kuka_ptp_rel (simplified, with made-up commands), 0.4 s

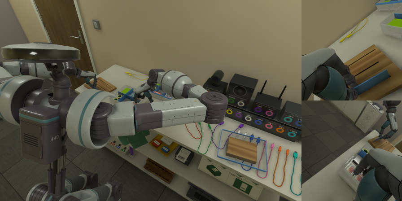R joints 112 64 -95 121 103 -56 -41, 560 -178 92, 1 -7 -100, -1 100 -7, 72, tips 21 -5 153, 21 121 154, 9 54 93. L joints 121 75 -112 116 63 -36 31, 673 335 50, 4 -2 -100, -91 41 -4, 0, tips 21 -49 153, 30 -66 155, 6 -66 154. Torso joints 430. Base. Camera -327 -601 943, 70 29 -65, 35 -94 -5

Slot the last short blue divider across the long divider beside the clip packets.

R: GRIP(71.3)
L: PTP_REL {A1 0.93, A2 0.47, A3 0.77, A4 0.57, A5 1.60, A6 -1.32, A7 -1.04}
